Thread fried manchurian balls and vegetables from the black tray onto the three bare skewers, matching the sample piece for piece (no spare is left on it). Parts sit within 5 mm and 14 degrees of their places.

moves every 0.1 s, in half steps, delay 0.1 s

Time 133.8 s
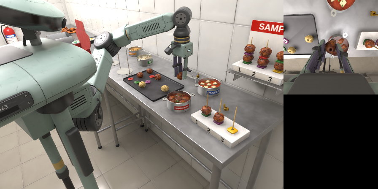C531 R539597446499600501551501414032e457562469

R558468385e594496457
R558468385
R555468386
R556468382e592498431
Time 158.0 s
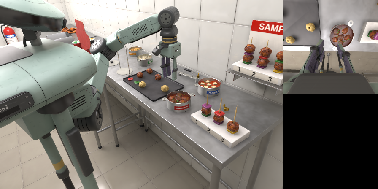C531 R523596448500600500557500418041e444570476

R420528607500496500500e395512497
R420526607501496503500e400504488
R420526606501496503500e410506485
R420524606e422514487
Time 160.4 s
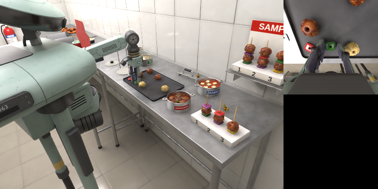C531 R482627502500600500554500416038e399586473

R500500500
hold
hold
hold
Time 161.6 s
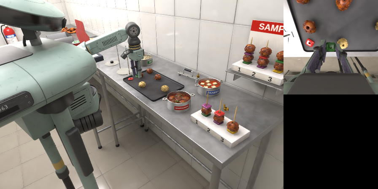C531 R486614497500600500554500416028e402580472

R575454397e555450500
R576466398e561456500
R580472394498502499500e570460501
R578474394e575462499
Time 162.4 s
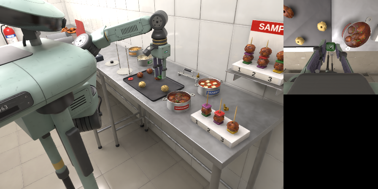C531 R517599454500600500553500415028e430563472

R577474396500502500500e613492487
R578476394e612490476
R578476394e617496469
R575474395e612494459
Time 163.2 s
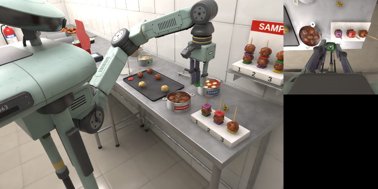C531 R550588410499600500551500414028e477559458

R577482396
R575486397
R568504409
R556520426
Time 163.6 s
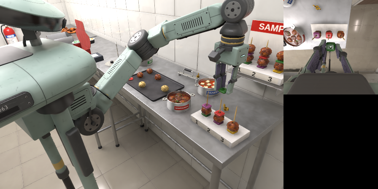C531 R566584388499600500551501414028e497558440

R534530459
R516532484
R504522499
R501512503
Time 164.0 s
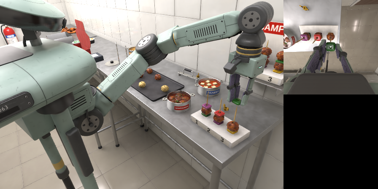C531 R572590380500600500551500414028e505560431

hold
hold
hold
R500508500
R502518501
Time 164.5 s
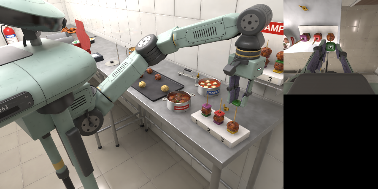C531 R572591380500600500551500414028e505561432

R502526501
R502530501
R500546500
R499562502
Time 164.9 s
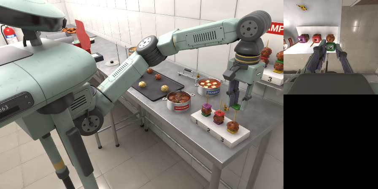C531 R572596380500600500551500414028e505563433

R499562502
R500550500
R500534500
R500524500
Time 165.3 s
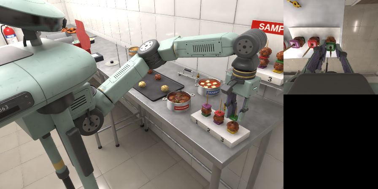C531 R572608380500600500551500414028e505568437

R500512500
R500504500500500500509
hold
hold
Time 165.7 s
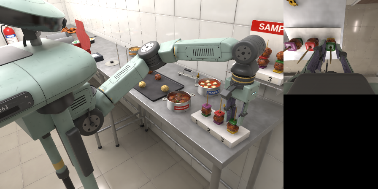C531 R572611380500600500551500414028e506569438

hold
hold
hold
R500484500
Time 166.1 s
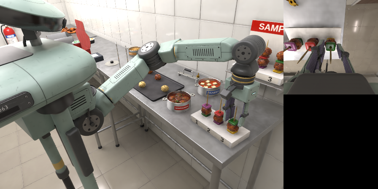C531 R572611380500600500551500414037e506569438

R500462500500500500511
R500426500
R498402506
R486394527e477450486
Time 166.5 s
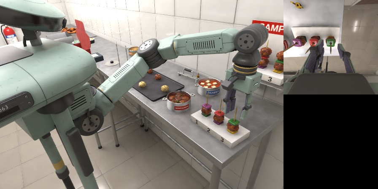C531 R572601381500600500551500414046e505566436

R474406556500496500500
R460440590500494500500
R451478610500494500500
R447506621502494501500
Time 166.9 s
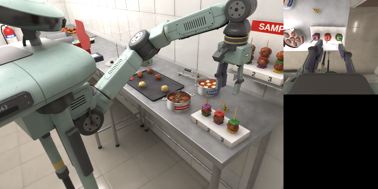C531 R566584394501600500554499416048e498558438

R444522622501492503500
R445528619499490502500
R445532620499490502500
R445530620502490501500
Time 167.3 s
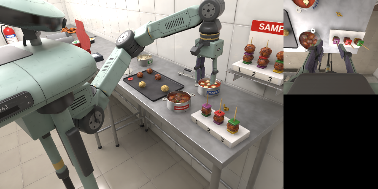C531 R554588419501600500559499419048e482561456

R445530619502490501500e419522554
R445530619499490502500e418522547
R445528619499490502500
R447528621501490503500
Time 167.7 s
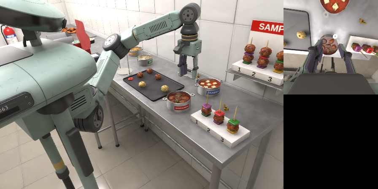C531 R543595444500600499564499423048e465566469

R447528621502490501500
R445530620502490501500
R444530618500490500500
R445530619500492500500e433506510
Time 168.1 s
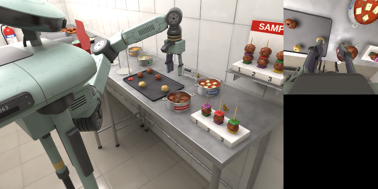C531 R531601469500600500570500428048e449572476

R447530619502492501500e437496503
R445530619502492501500e450502504
R447536613500494500500
R454542600502494501500
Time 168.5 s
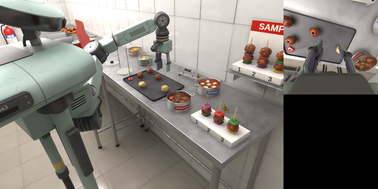C531 R520607493500600499574500432048e437574477

R467544575502496501500
R483540543
R494534517
R499522502
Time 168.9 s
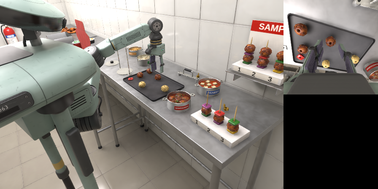C531 R514616507500600500575500434048e432580479

R500510500
R500502500
hold
hold
R501512498
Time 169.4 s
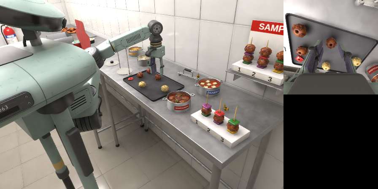C531 R513618507500600500575500434048e431581480

R501524498
R500532500
R500530500
R501524498
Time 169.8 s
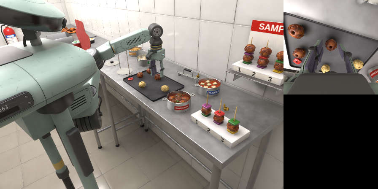C531 R513623507500600500575500434048e430583480

R500514500
R500506500
R500504500500500500482
hold
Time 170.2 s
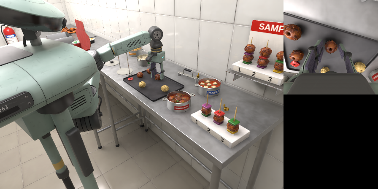C531 R513625507500600500575500434048e430585481

hold
hold
hold
hold
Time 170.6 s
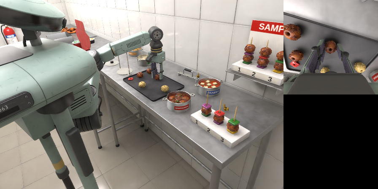C531 R513626507500600500575500434035e430585481

R500498500
R500484500
R501466496
R510450478
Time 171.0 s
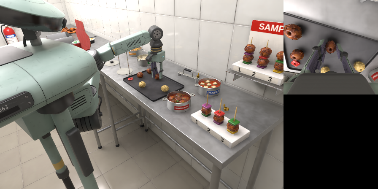C531 R514623507500600500575500434032e430584481

R520444454500502500500
R534444423500504500500
R542448400500508500500
R546454387500510500500
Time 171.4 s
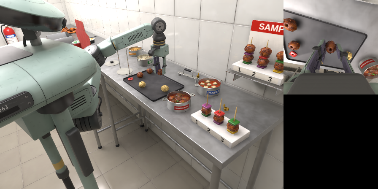C531 R519612495500600500574500432032e433578479

R547460385500510500500
R547462385500512500500
R549462384497512501500
R549460384497512501500
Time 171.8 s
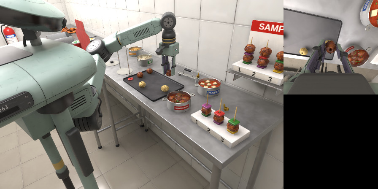C531 R529603471500600501568501427032e442572477

R549462386498512499500
R549462386498514499500
R547462385498514499500e568464463
R549462386500512500500
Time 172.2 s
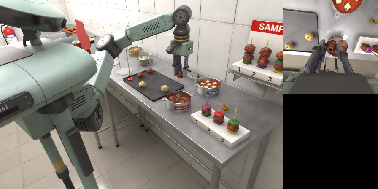C531 R539595447500600500561500420032e456566471

R549462386500510500500
R549464384498510499500
R547468385499510497500e580486448
R542480400501508498500e577504455
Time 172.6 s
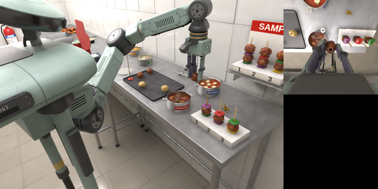C531 R549588422499600500554501416032e472558461

R536492415500506500500
R523510447
R512518472
R503516492
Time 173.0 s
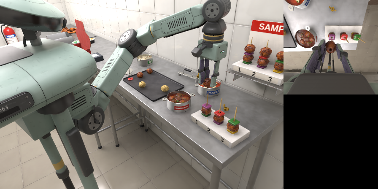C531 R556587407499600501551501414032e485559452

R500510500
hold
hold
hold
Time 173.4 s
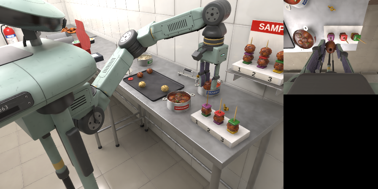C531 R556589407499600500551501414032e486560453

R500508500
R500516500
R500524500
R500528500
R500542500
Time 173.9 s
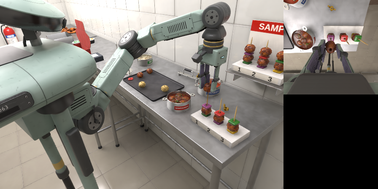C531 R556592407500600500552501414032e486561454

R500554500
R500556500
R500546500
R500530500
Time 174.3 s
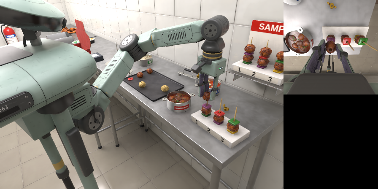C531 R556602407500600500551501414032e486565457

R500520500
R500510500
R500504500500500500513
hold
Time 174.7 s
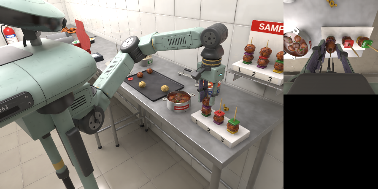C531 R556607407500600500552501414032e486568458

hold
hold
hold
hold
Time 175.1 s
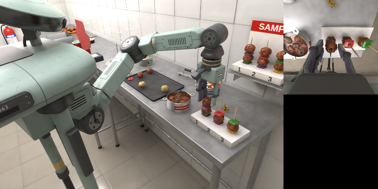C531 R556607407500600500552501414045e486568458

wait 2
R500484500
R500464500500500500503
R497434501
R495412509
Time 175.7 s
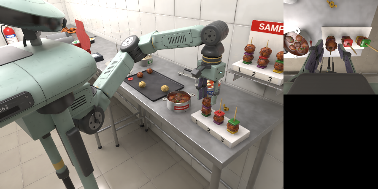C531 R556603407500600500552501414046e486566458

R480406531500496500500
R464422559500494500500
R449456586500490500500
R439488601500488500500e419502550
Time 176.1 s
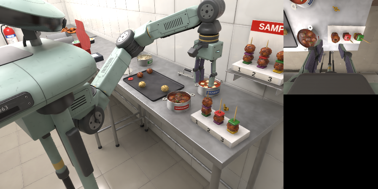C531 R552586413500600500553500415048e481560456

R434512608500486500500e410514557
R434524610500486500500e410524555
R437528605499486502500e416530547
R437530607501484503500
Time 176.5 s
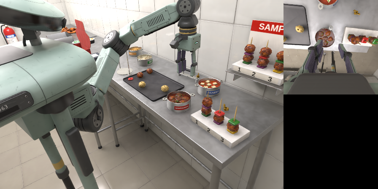C531 R539586434501600500561499421048e463562467

R436530605501484503500
R436530605502484501500
R435530606500484500500e408510514
R438528603500484500500e412498503
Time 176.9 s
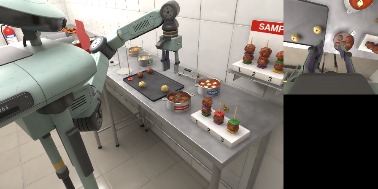C531 R525592457500600500570500428048e445569475

R436528605502484501500e422510504
R437530607502484501500e432524506
R437530605499484502500e439516500
R435530606499484502500e438500491
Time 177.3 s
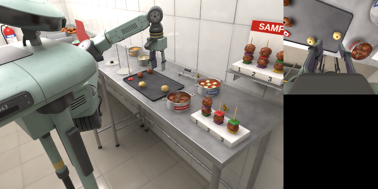C531 R512598478500600500577500437048e428572476

R436528605502486501500e446502491
R435530606502486501500e456516497
R438534603502488501500e468524501
R439540600502490501500
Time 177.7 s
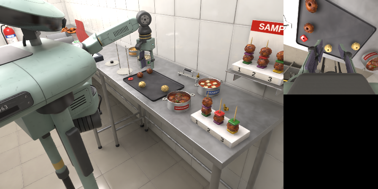C531 R498605500500600499584500445048e417574475

R452542581502492501500
R463544563502494501500
R482538534
R493530513
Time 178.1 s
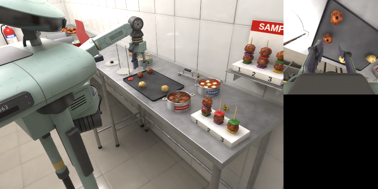C531 R487613518500600500587500451048e413579476

R500518500
R500510500
hold
hold
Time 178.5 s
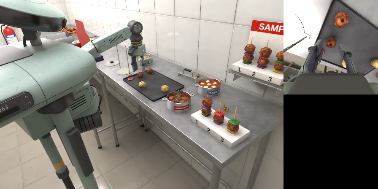C531 R486618520500600500587501451048e411582476

hold
R501512498
R501524498
R500530500
R500528500
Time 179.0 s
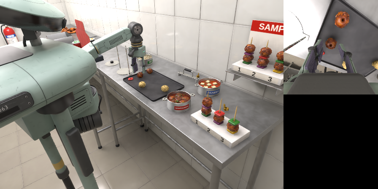C531 R487620519500600501587501451048e411583476

R500524500
R500516500
R500508500
R500502500498500499482
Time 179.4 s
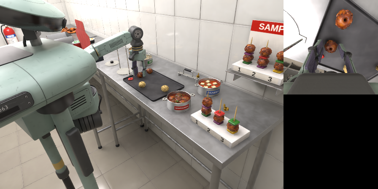C531 R486625519499600500587501451048e410585477

hold
hold
hold
hold
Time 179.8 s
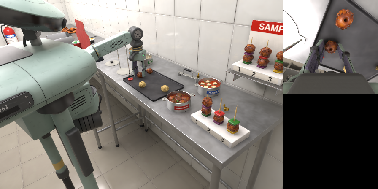C531 R486625519500600500587500451037e410586477

hold
R500498500
R500486500
R503468497
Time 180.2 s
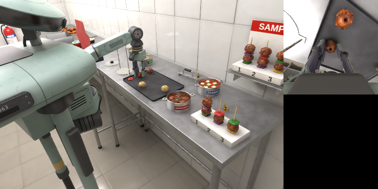C531 R486625519500600500587500451033e410586477

R514454479
R525448458502502501500
R542450428502506501500
R556456407500508500500
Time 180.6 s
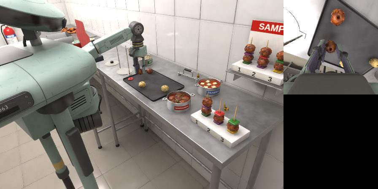C531 R489617515500600500587500450032e412581476

R564464395498510499500
R565468394498510499500
R565470394500512500500
R566472392500514500500
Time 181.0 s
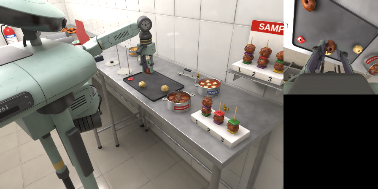C531 R502609495500600501583500445032e418576476

R566472390498516499500e557468495
R566472392498516499500
R565472394498514499500
R566472392498516499500
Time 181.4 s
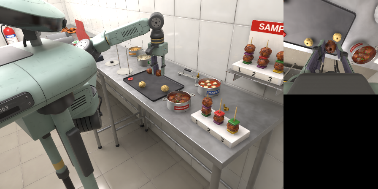C531 R516603472500600501577501436032e430569475

R566470390498516499500
R566470390500516500500
R565472394500516500500e585466470
R565472394498516499500e595484472
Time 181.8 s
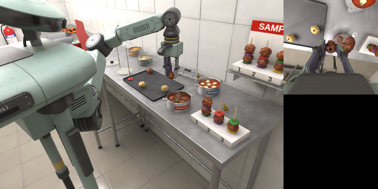C531 R529597450500600501569501428032e447563472

R568470390498516499500e604498471
R568472392498514499500e601496459
R566472392499514497500
R563472393501512498500
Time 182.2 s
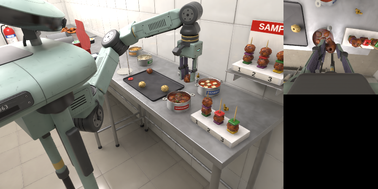C531 R544591427499600500561501421032e468560464

R566474392500512500500e601502436
R564480395500510500500e598510433
R558492408498508499500
R546502425499506497500
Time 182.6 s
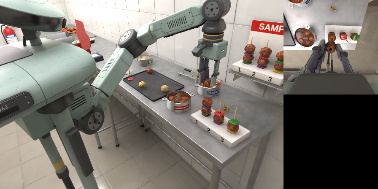C531 R557586405499600500554501416032e488559451

R529514453
R514520479
R504518495
R500508500
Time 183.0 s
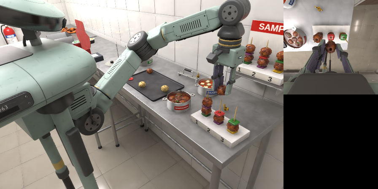C531 R564588393500600500551500414032e496560443

hold
hold
R500510500
R500518500
